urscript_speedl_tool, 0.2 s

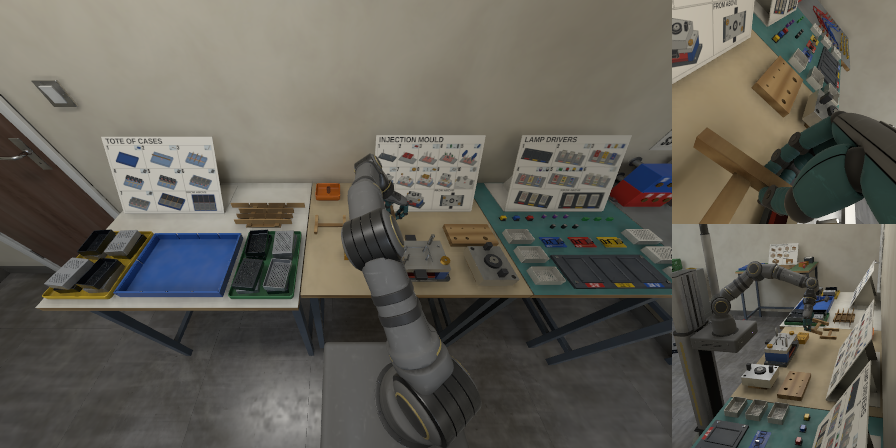R 198 548 533, 0 100 -1, 99 -1 -12, 7, tips 13 28 104, 21 48 105, 5 49 105. Base. Head 0 48. Camera 675, 0 74 67, 100 0 0

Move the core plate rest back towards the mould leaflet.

speedl(in_tool([0.042, 0.022, 0.177, 0.00, 0.00, 0.00]), a=5)
rq_move(255)
set_thumb([0.000, 0.000, 0.000])
set_index([0.000, 0.000, 0.000])
set_middle([0.000, 0.000, 0.000])
set_base([0.000, 0.000, 0.00])
set_head([0.00, 0.00])
